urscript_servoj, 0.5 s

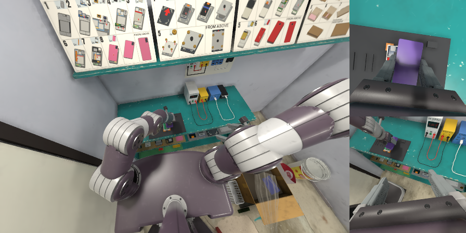R joints 77 5 34 132 63 47 9, 238 -321 326, 58 36 -73, 55 -83 3, 94. L joints -32 51 72 26 125 -17 85, 500 -25 60, 43 1 -91, 3 -100 0, 55. Torso joints 868. Base. Camera 9 -11 928, 52 -7 -85, -13 -99 0
servoj([1.3484, 0.0786, 0.5926, 2.3103, 1.0947, 0.8135, 0.1643]) # right
rq_move(0) # right
servoj([-0.5578, 0.8826, 1.2649, 0.4517, 2.1773, -0.2889, 1.4854]) # left
rq_move(106) # left
set_torso([0.868])
set_base([0.000, 0.000, 0.0000])

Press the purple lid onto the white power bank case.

servoj([1.3489, 0.0779, 0.5929, 2.3106, 1.0955, 0.8130, 0.1635]) # right
servoj([-0.5444, 0.8569, 1.3351, 0.4173, 2.1435, -0.3049, 1.5492]) # left
rq_move(132) # left
set_base([0.000, 0.000, -0.0001])
